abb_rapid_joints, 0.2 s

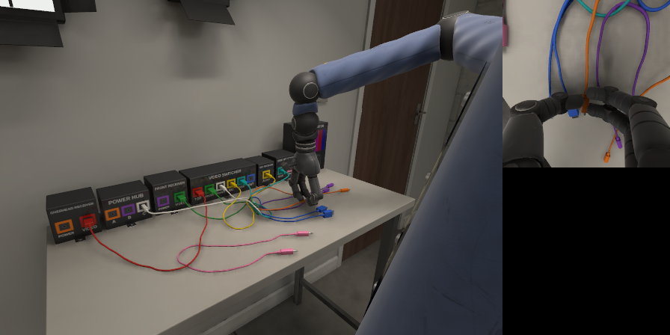R joints 113 53 -123 121 -76 2 170, 626 -365 28, -2 -10 -100, 96 -27 1, 2, tips 0 -15 158, 15 9 159, -15 12 160. Torso joints 660. Base. Camera 82 250 423, 77 -55 -33, -58 -81 0
MoveAbsJ [112.7,53.4,-122.9,121.4,-76.5,2.3,170.3], vmax, fine, tool0;
g_MoveTo 2.5;
Set_thumb [0.0,-14.8,158.4];
Set_index [15.2,8.6,159.0];
Set_middle [-15.2,11.8,160.2];
Set_torso [659.9];
Set_base [0.0,0.0,0.0];

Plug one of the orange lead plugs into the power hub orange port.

MoveAbsJ [114.5,53.4,-122.9,121.6,-77.4,4.0,170.4], vmax, fine, tool0;
g_MoveTo 0.0;
Set_thumb [0.0,7.3,142.9];
Set_index [15.2,-8.1,149.3];
Set_middle [-15.2,-7.9,148.7];
